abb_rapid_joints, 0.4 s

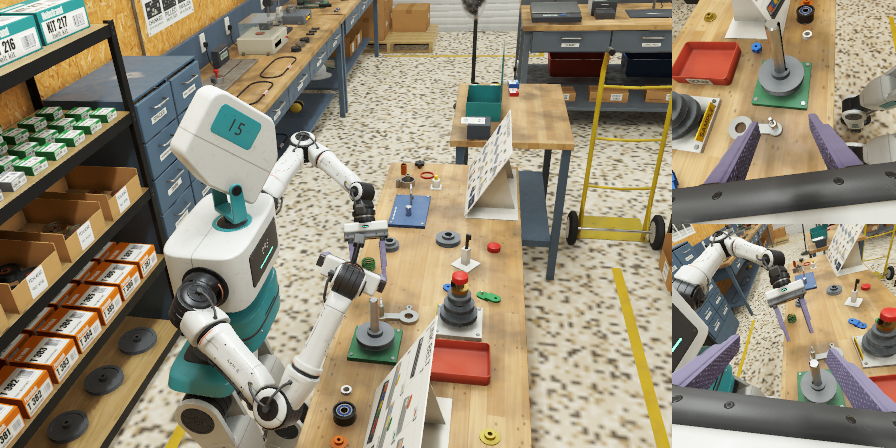R joints 62 33 -26 108 -66 88 -3, 383 -31 316, -16 86 -48, 93 -4 -37, 128. L joints -36 102 31 128 -59 47 -44, 379 193 121, 17 -62 -76, -97 -26 -1, 72. Torso joints 360. Base. Camera 675 -1270 1203, -22 83 -51, 97 22 -7
T_ROB_R: MoveAbsJ [61.8,32.9,-26.5,108.0,-66.1,88.5,-2.7], vmax, fine, tool0;
T_ROB_R: g_MoveTo 128.0;
T_ROB_L: MoveAbsJ [-36.3,101.7,30.7,127.6,-59.4,46.7,-44.1], vmax, fine, tool0;
T_ROB_L: g_MoveTo 72.4;
Set_torso [360.1];
Set_base [0.0,0.0,0.0];

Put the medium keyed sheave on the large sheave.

T_ROB_R: MoveAbsJ [61.7,32.9,-26.5,108.0,-66.2,88.4,-2.6], vmax, fine, tool0;
T_ROB_L: MoveAbsJ [-35.6,100.6,29.8,127.1,-61.2,45.9,-42.0], vmax, fine, tool0;
